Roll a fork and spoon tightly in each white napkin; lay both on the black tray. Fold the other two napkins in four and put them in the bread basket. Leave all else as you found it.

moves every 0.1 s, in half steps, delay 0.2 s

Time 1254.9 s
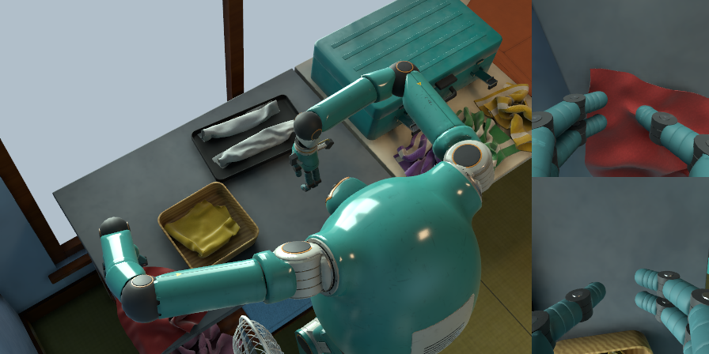C558 R537887492502600497552496415026t500478645i512521646m488521647e598829534 L418911429497600499596504527030t500525644i512478647m488478647e449812373

L494504500500508500500
L494502502500506500500i500501500m500501500
L496500502500504500500t500499500
L498500502500504500500t500499500
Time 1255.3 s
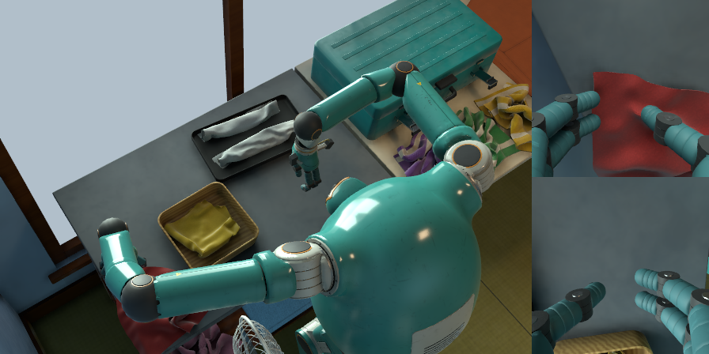C558 R537887492502600497552496415026t500478645i512521646m488521647e598829534 L417911429496600499598504521036t500527645i512474647m488474647e449813374

Lt500499500i500501499
hold
Lt500499500i500501499
Li500501500
L500506500
L500512500
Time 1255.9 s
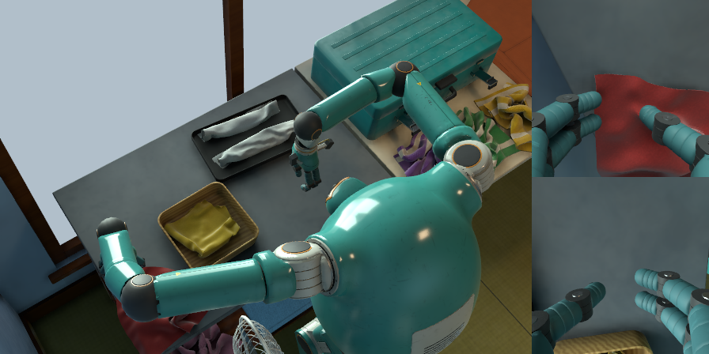C558 R537887492502600497552496415026t500478645i512521646m488521647e598829534 L416911430496600499598504519033t500526645i512475646m488475647e448813374

L500516500500498500500
L500514500
L500514500
L500514500
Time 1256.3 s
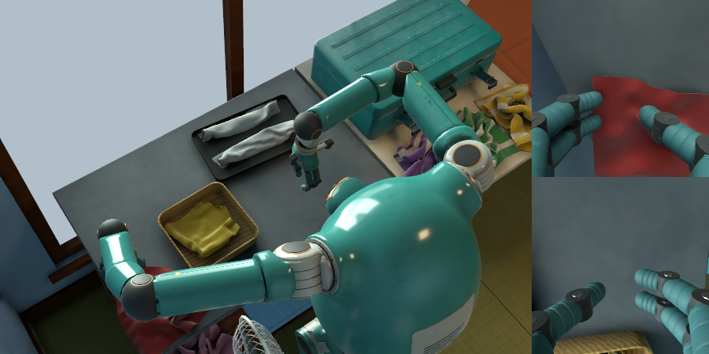C558 R537887492502600497552496415026t500478645i512521646m488521647e598829534 L417914430496600499598504520033t500525645i512476647m488475647e448814375

L500512500
hold
hold
hold
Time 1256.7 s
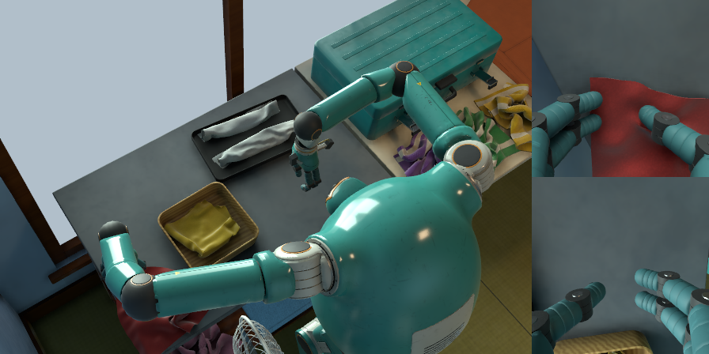C558 R537887492502600497552496415026t500478645i512521646m488521647e598829534 L417916430496600499598504520032t500525645i512476647m488475647e448816376

L500504500
Lt500500501
hold
L500506500
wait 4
L498504500500500500500
L498504500500500498500
Lt500501501
L500506500
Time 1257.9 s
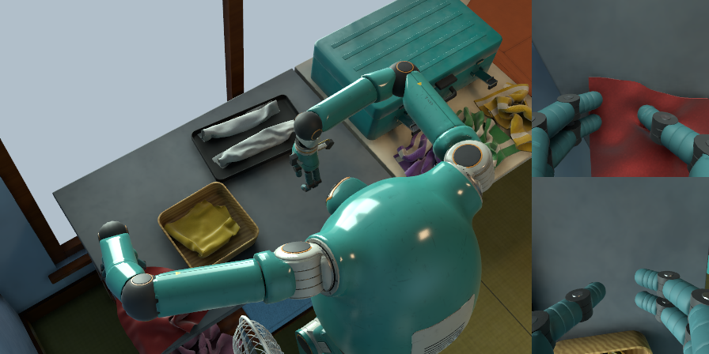C558 R537887492502600497552496415026t500478645i512521646m488521647e598830534 L417916430497600499598503520031t500524645i512476647m488475647e448816376

Lt500501500
Lt500502500
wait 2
Lt500500501i500502500m500503500
Lt500496500i500505500m500506499
hold
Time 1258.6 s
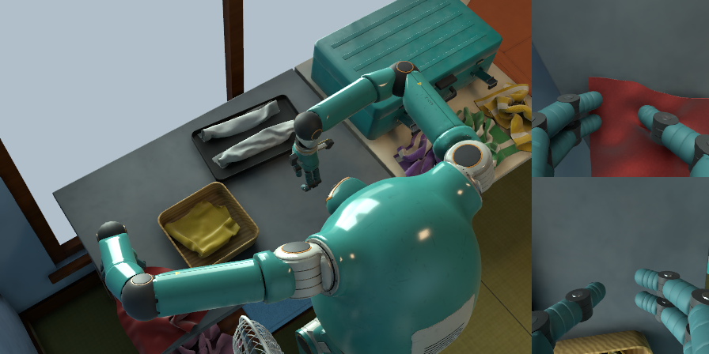C558 R537887492502600497552496415026t500478645i512521646m488521647e598829534 L417916430498600499598503520032t500525645i512476647m488475647e448816376

Lt500496500i500505500m500506500
L498504498t500496500i500505500m500505500
Lt500496500i500505500m500504500
L498506498t500496501i500505500m500505500
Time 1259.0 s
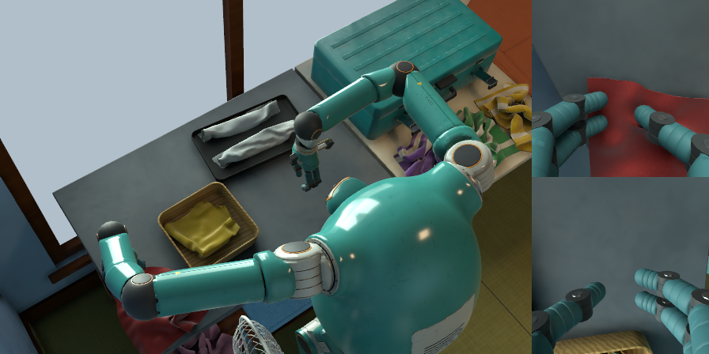C558 R537887492502600497552496415026t500478645i512521646m488521647e598830534 L417916430498600500598502520022t500521645i512481647m488482647e448816376

Lt500496501i500505500m500505500
Lt500496501i500505500m500505500
Lt500496500i500505500m500505500
Lt500495500i500505500m500505500
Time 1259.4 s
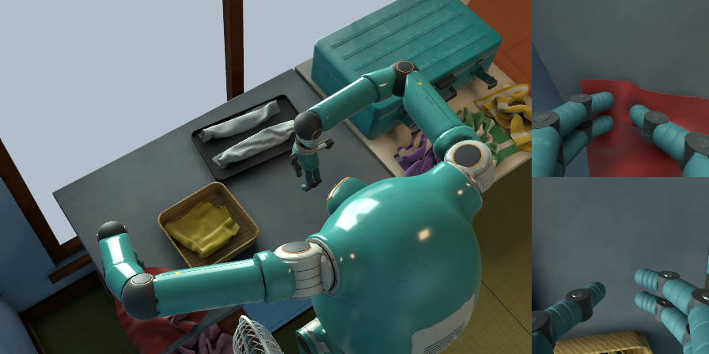C558 R537887492502600497552496415026t500478645i512521646m488521647e598829534 L417916430497600500598503520012t500516645i512487647m488487647e448816376

Lt500496500i500505500m500505500
Lt500496501i500505500m500505500
L500504498t500496501i500505500m500505500
Lt500496500i500505500m500505500
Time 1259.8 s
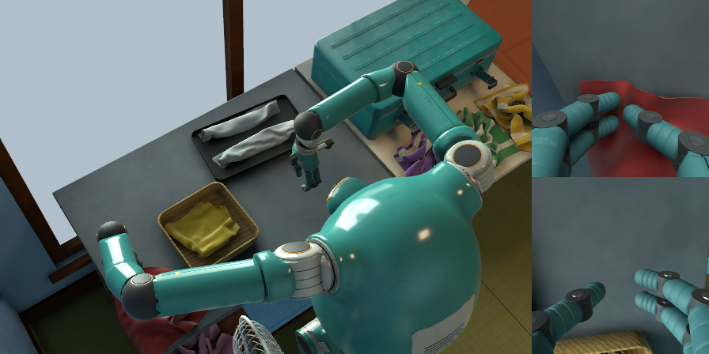C558 R537887492502600497552496415026t500478645i512521646m488521647e598829534 L417917430497600500598503520001t500511645i512492647m488492647e448816376

Lt500495500i500506500m500506500
Lt500493497i500506498m500507497
Lt500482491i500513493m500515493
Lt500473484i500519489m500522488
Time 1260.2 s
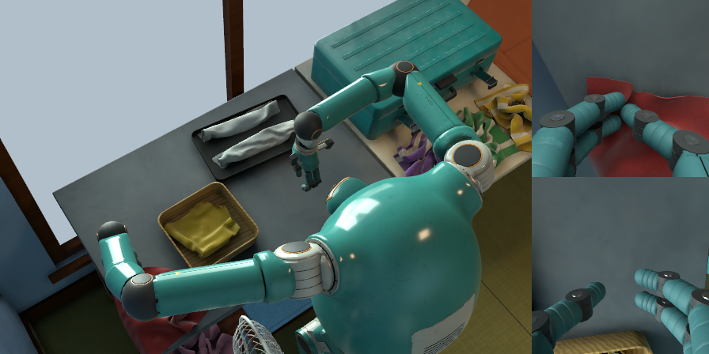C558 R537887492502600497552496415026t500478645i512521646m488521647e598829534 L417916430497600500598503520000t500509646i512497647m488494648e448816376

Lt500473484i500519489m500522488
Lt500477486
Lt500484490m500513493
L500502500
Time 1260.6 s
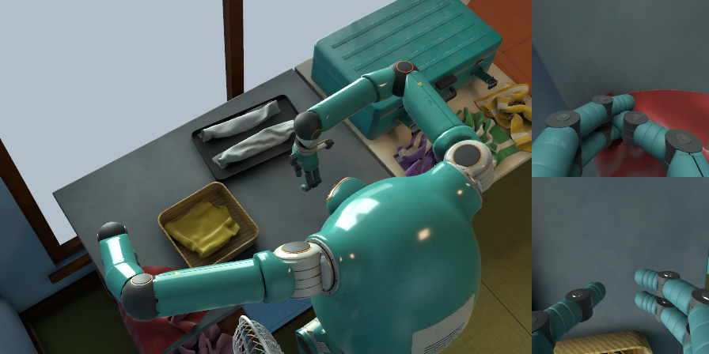C558 R537887492502600497552496415026t500478645i512521646m488521647e598830534 L417917430497600499598503520000t500498641i512504643m488504643e448816376

L500504500
Lt500484489
L498504500
L500504500
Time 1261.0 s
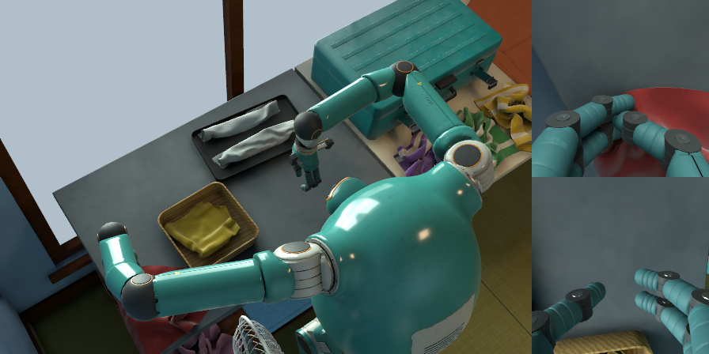C558 R537887492502600497552496415026t500478645i512521646m488521647e598829534 L417917430497600499598503520000t500498642i512504643m488506643e448816376

L500504500
Lt500484489
L500506500
hold
hold
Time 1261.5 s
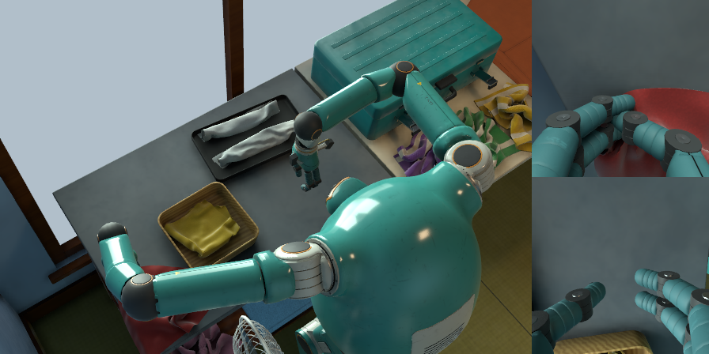C558 R537887492502600497552496415026t500478645i512521646m488521647e598829534 L417917430497600499598503520000t500497641i512504643m488506643e448817376

hold
hold
hold
L500498500
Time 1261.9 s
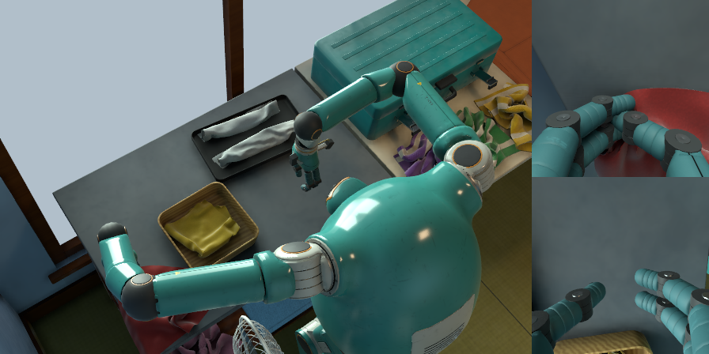C558 R537887492502600497552496415026t500478645i512521646m488521647e598829534 L416917430497600499598503520000t500497641i512504643m488506642e448817376

L502494500
L502488500
L502482500
L504480500
L504480500
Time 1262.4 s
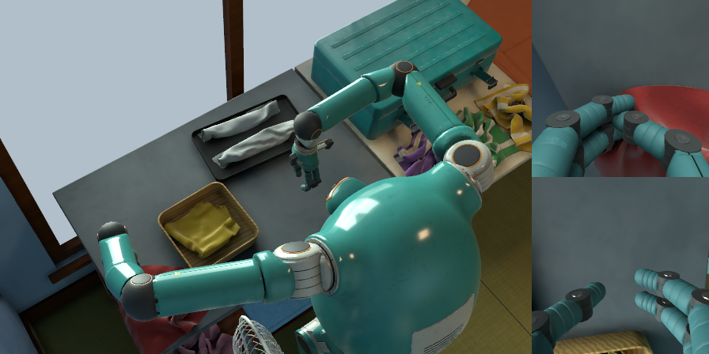C558 R537887492502600497552496415026t500478645i512521646m488521647e598830534 L417916430497600499598503520000t500497641i512504643m488506643e448816375

L502484500t500484490i500514493
L500490500
L502494500m500511493
Lt500508504i500492503m500490504
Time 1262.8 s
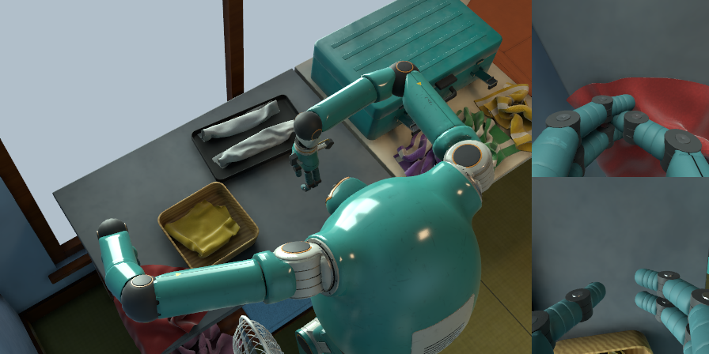C558 R537887492502600497552496415026t500478645i512521646m488521647e598829534 L417912430497600499598503520000t500497641i512504643m488506643e448814374

L500500502
hold
Lt500507503i500494502m500492503
Lm500492503
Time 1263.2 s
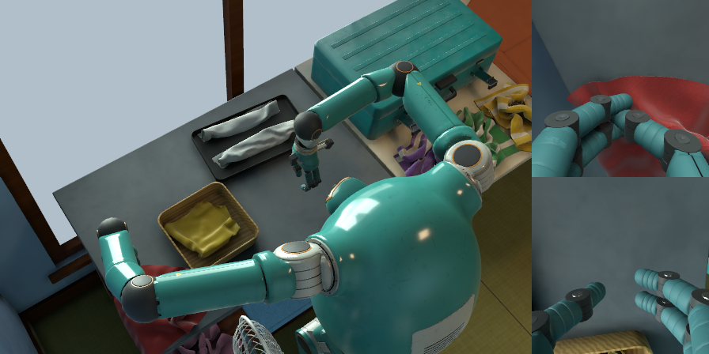C558 R537887492502600497552496415026t500478645i512521646m488521647e598829534 L417911430497600499598503520000t500499643i512501645m488504644e449813374

Lt500508502i500494502
Lm500491503
hold
Lt500507502m500492503
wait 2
Lt500506502
Lt500507502m500491504
L500500498500498500500t500510502i500490503m500487504
L498498498500494500500t500520503i500481504m500478505
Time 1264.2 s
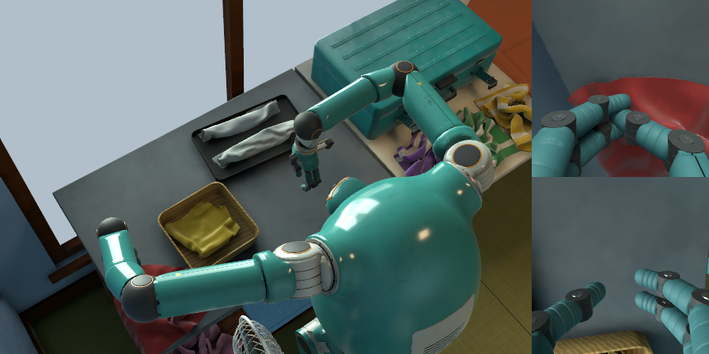C558 R537887492502600497552496415026t500478645i512521646m488521647e598829534 L417911430497600499598503520000t500499641i512501644m488504643e449813374

L498496496500488498500t500528503i500474504m500470505
L498494496500484498500t500530504i500470505m500472506
L496494494500484500500t500520503i500482502m500477504
L496494494500484500500t500507501i500492500m500491501
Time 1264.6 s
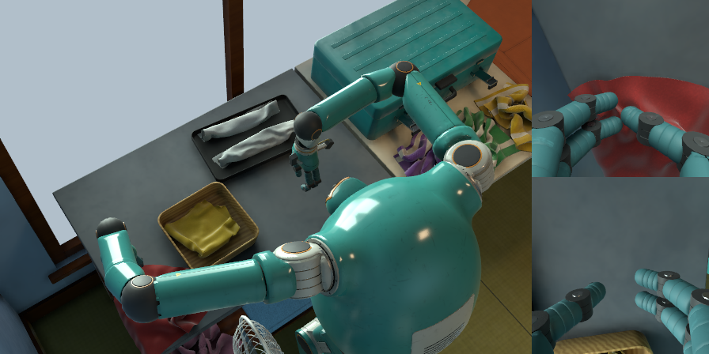C558 R537887492502600497552496415026t500478645i512521646m488521647e598829534 L417911429498600499597502526013t500516643i512484647m488487646e449813374

L498496494500482500500t500501501i500499500m500496500
L498496494500482498500t500499500i500501499
L498496496500486498500t500498500i500502499m500501499
L498496498500490500500
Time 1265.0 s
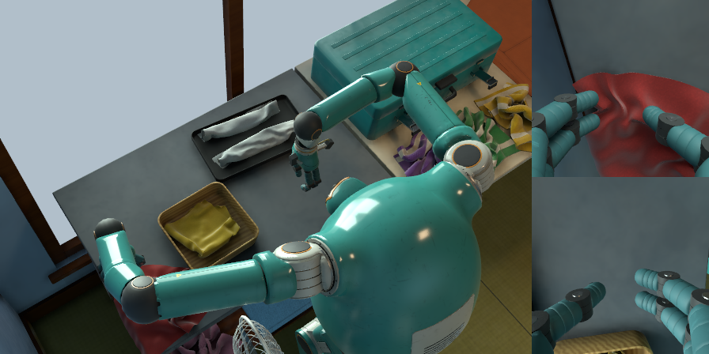C558 R537887492502600497552496415026t500478645i512521646m488521647e598829534 L417910428498600499593502538038t500529645i512473648m488474648e449812373

L498498498500494500500t500498501
Li500501500
Lm500501500
hold
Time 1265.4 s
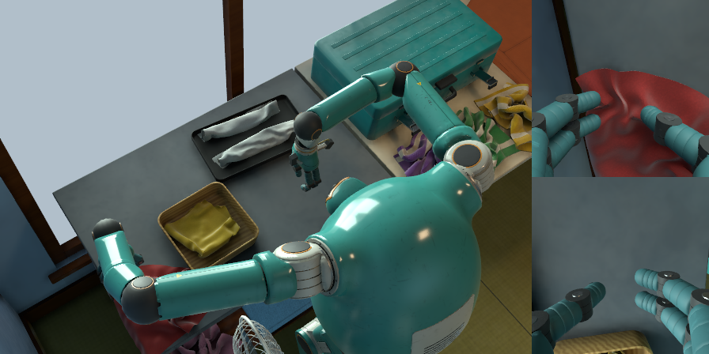C558 R537887492502600497552496415026t500478645i512521646m488521647e598829534 L416909428499600499590501544035t500527645i512474647m488475647e449812372

Lt500499500i500502499m500502499
L498502500500498500500t500498499i500503499m500503499
L494506498500494500500t500499500i500501500m500501500
L490510497502492500500
L488512497502492500500
L490514497500492500500
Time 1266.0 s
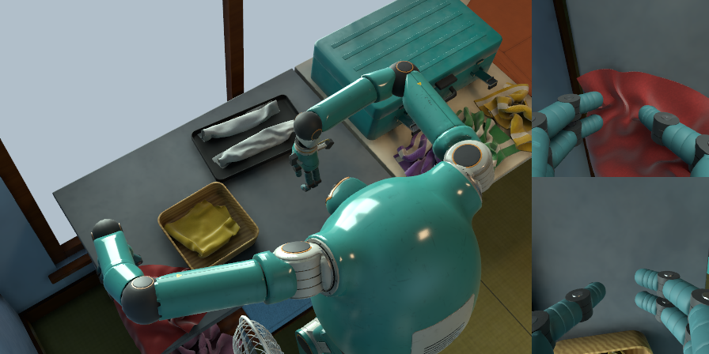C558 R537887492502600497552496415026t500478645i512521646m488521647e598829534 L416910427499600499589501546031t500525645i512477646m488477646e449812373

L494516498500492500500
L498516500500494500500
L498516500
L500516500
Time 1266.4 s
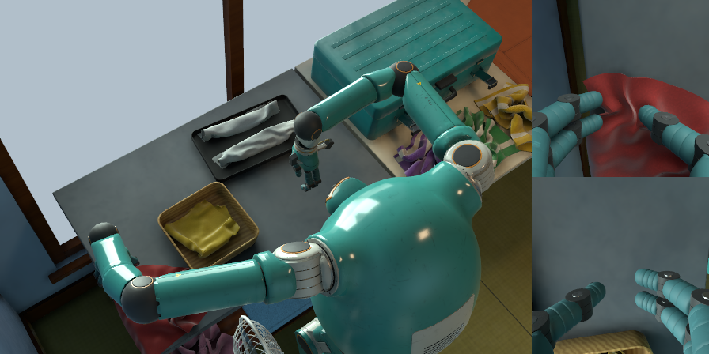C558 R537887492502600497552496415026t500478645i512521646m488521647e598829534 L414913427499600500586501551032t500525645i512476647m488476647e449814374

L500512500
L500508500
hold
hold
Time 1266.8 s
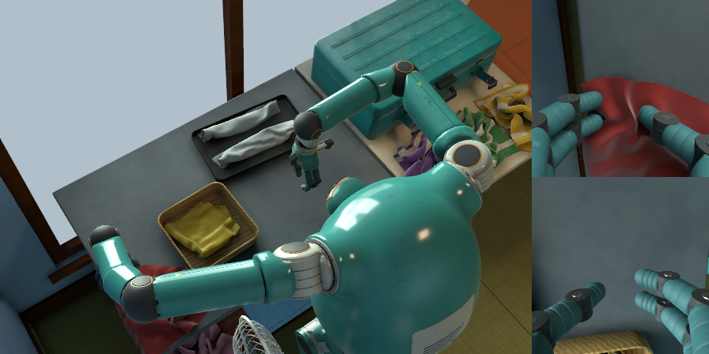C558 R537887492502600497552496415026t500478645i512521646m488521647e598829534 L414916427499600500585501552031t500525645i512476647m488476647e448816375

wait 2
L500502500
L500504500
L500506500
L500508500
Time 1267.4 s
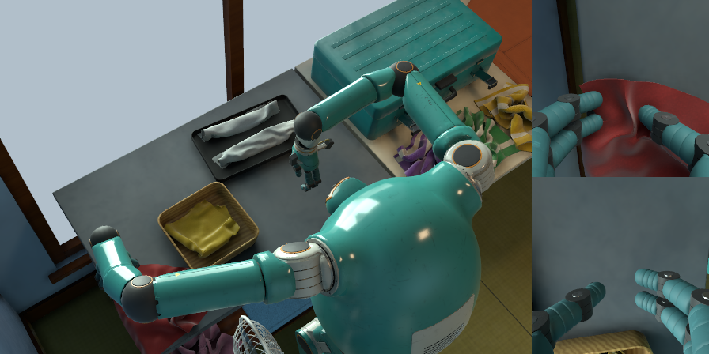C558 R537887492502600497552496415026t500478645i512521646m488521647e598829534 L414916427499600500585501552031t500525645i512476647m488476647e448816375

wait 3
Lt500496501i500506500m500505500
L500506500
L500504500t500496500m500505500
Lt500495500i500506500m500505500
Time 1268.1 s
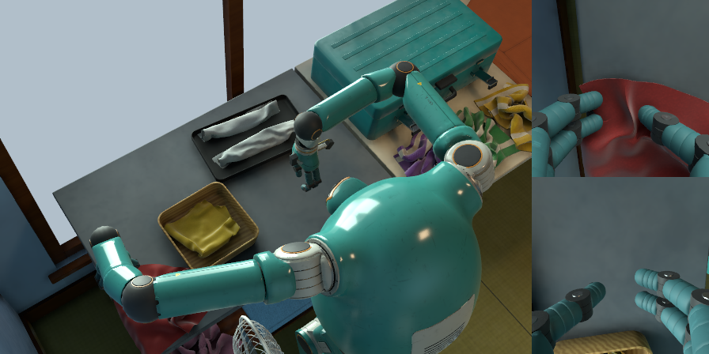C558 R537887492502600497552496415026t500478645i512521646m488521647e598830534 L414917427499600500585501552030t500524645i512477647m488477647e448816375

Lt500495500i500506500m500505500
Lt500495500i500506500m500505500
L500506498t500495500i500506500m500505500
Lt500495500i500506500m500505500
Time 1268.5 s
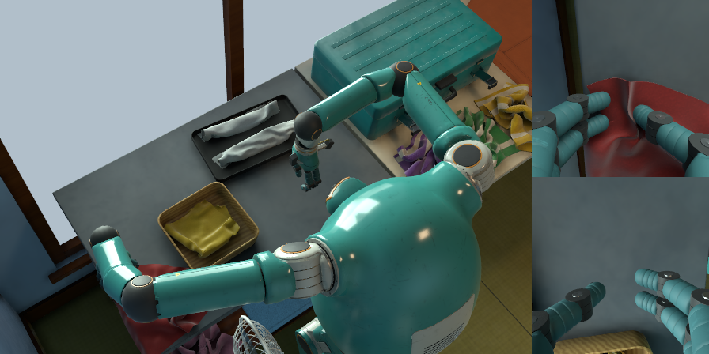C558 R537887492502600497552496415026t500478645i512521646m488521647e598830534 L414916427499600500586501552019t500519645i512484647m488483647e448816375

Lt500495500i500506500m500505500
Lt500495500i500506500m500505500
Lt500495500i500506500m500505500
Lt500495500i500506500m500506500
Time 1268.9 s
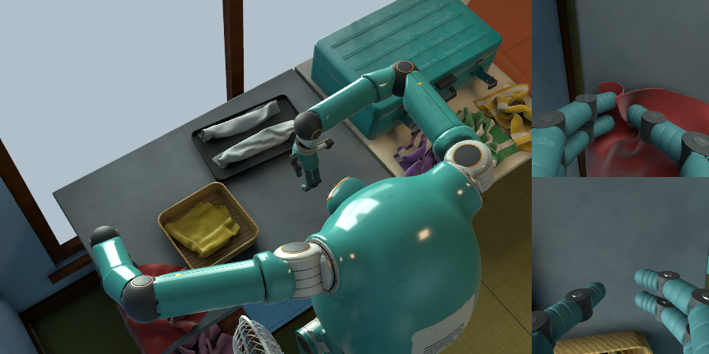C558 R537887492502600497552496415026t500478645i512521646m488521647e598829534 L414916427499600500585501552008t500514645i512490647m488488647e448816375

Lt500495500i500506500m500506500
Lt500495500m500506500
L502504500t500494499i500504499m500506499
L502506500t500497498m500503498
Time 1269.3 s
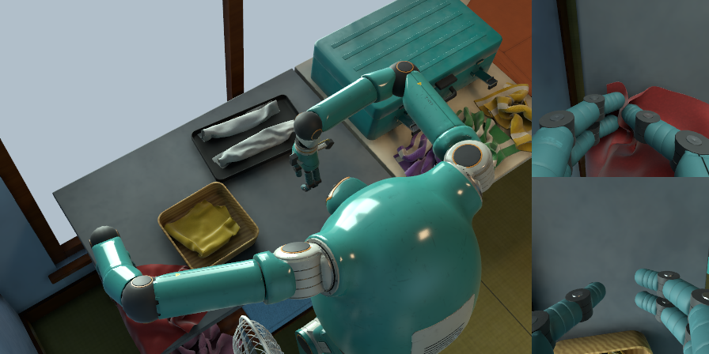C558 R537887492502600497552496415026t500478645i512521646m488521647e598829534 L414916427499600500585501552000t500509646i512496647m488493647e448816375

Lt500486493i500513494m500511495
Lt500477487i500520489m500518490
Lt500472484i500524487m500522489
Lt500473484m500521489
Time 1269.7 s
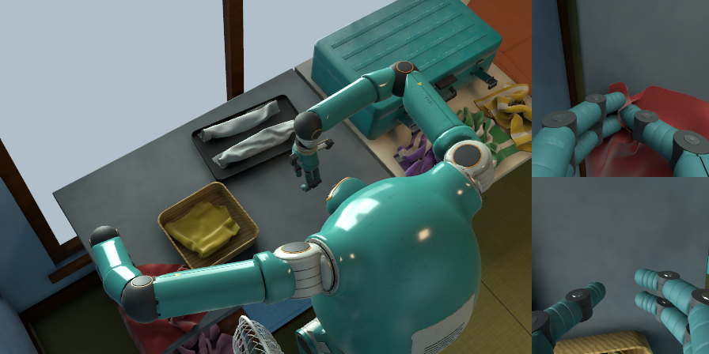C558 R537887492502600497552496415026t500478645i512521646m488521647e598830534 L414916427499600500585501552000t500508646i512497647m488496647e448816375

hold
hold
hold
L500506500
hold
hold
hold
L502508500
hold
L502506500
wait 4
R506498502 L506488498500498500500
R514496505 L514470499
R522492506502500502500 L520448500498496502500
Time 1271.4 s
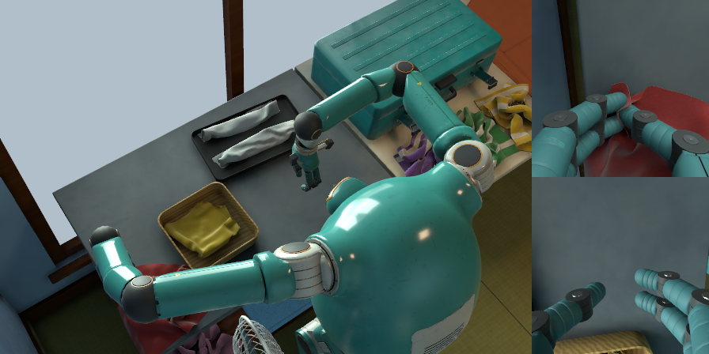C558 R537887492502600497552496415026t500478645i512521646m488521647e598830534 L414916427499600500585501552000t500507645i512498647m488497646e448816375

R529490508 L524436498498492502500
R535488511 L524430496498490502500
R537486513 L525432494498492500500
R539484515 L525434494498492500500
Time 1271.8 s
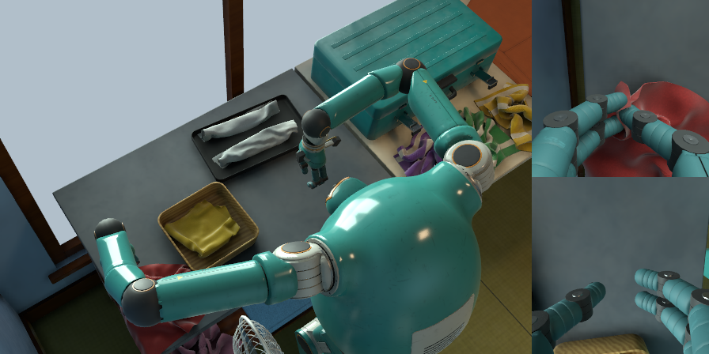C558 R542885494501600498552497414026t500478645i512521646m488521647e602828535 L418905426497600499583503556000t500507645i512498647m488497646e450810371

R541482515 L527432492498490502500
R543482515 L527432492498490502500
R543482517 L527432490498490502500
R543484517 L525432492498490502500
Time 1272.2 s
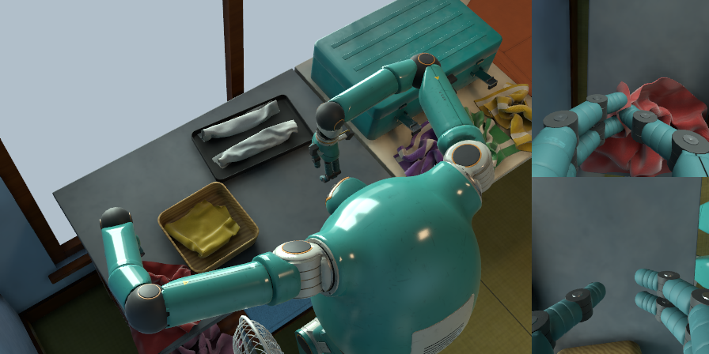C558 R551881497501600498552497415026t500478645i512521646m488521647e611826538 L424890425496600497579505561000t500507645i512498647m488497646e453802365

R543484515498500500500 L525432494498490502500
R541484515 L525434494498490500500
R541486513498500502500 L525432494498490500500
R541486513498500504500 L525430494498488500500
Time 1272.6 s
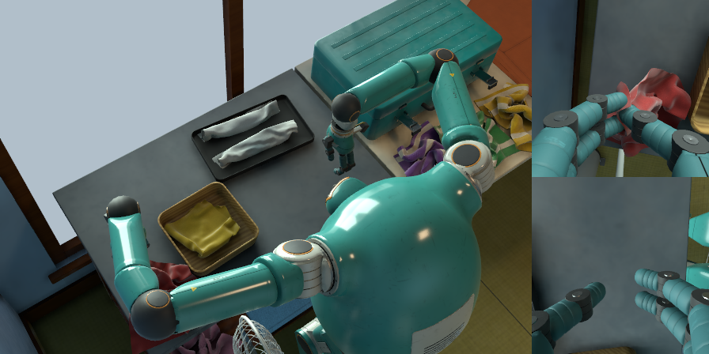C558 R560878500501600497552497415026t500478645i512521646m488521647e622823539 L429875423494600496574507567000t500507645i512498647m488497646e458796359

R541486513 L525430494498488500500
R543486515498500502500 L525432494498490500500
R541486515498500502500 L522432496498490502500
R541488513498502504500 L522430498498488500500
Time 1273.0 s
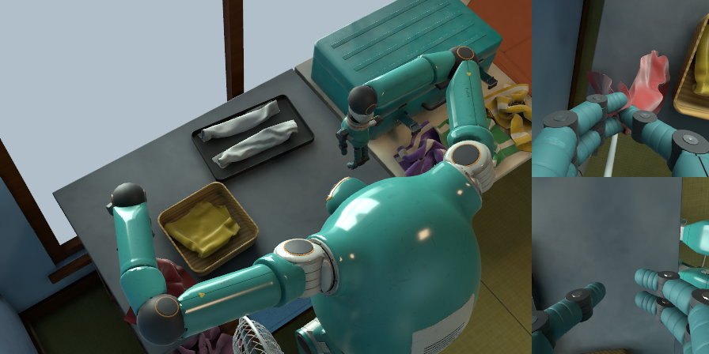C558 R569874503499600496552497415026t500478645i512521646m488521647e634821539 L434860422494600494568508573000t500507645i512498647m488497646e461792356

R539488513 L522430500498488500500
R539488515498500502500 L524432506498488500500
R539488515498500502500 L523434510498488500500
R537490515498500502500 L523436514498488502500
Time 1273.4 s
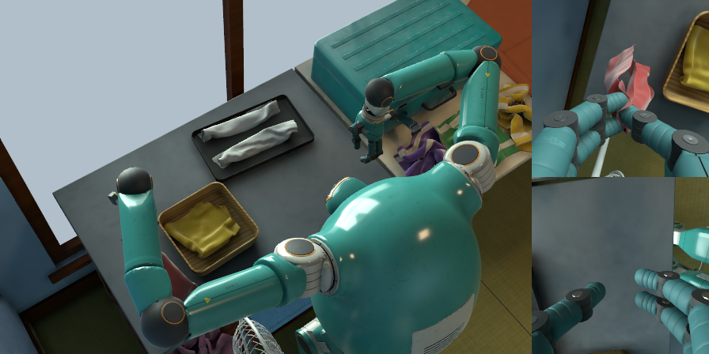C558 R577872506496600494551497414026t500478645i512521646m488521647e647817537 L439845421494600492562510578000t500507645i512498647m488498646e463790354

R537490515498500502500 L525434514498488502500
R535490515498500502500 L527436516498488500500
R533490515500500502500 L527440516498488500500
R523494510500500502500 L519458514498492500500
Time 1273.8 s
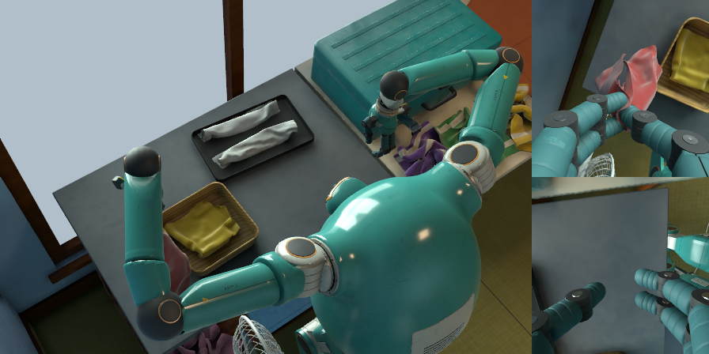C558 R586869509495600493551497414026t500478645i512521646m488521647e659814533 L444831424493599491555511583000t500507645i512498647m488498646e461790357

R512498505 L510478507498496500500
R506500502 L506486504498496500500e499494510
R506498502 L506488504e499490510
R508498505 L508486507500498500500e503486510
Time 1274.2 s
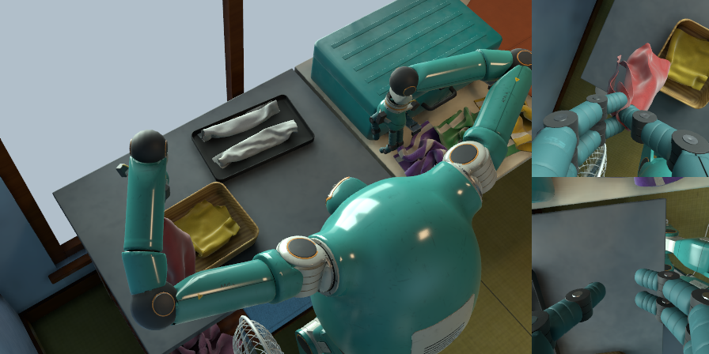C558 R590868511493600493552497414026t500478645i512521646m488521647e666811529 L448823426494599489550512586000t500507645i512498647m488498646e457792363

R508498505 L508488505e504488506
R508498503 L508488505500498500500e504488506
R506498502 L508488505498496500500e506486504
R506498502498500502500 L508486505e506482504
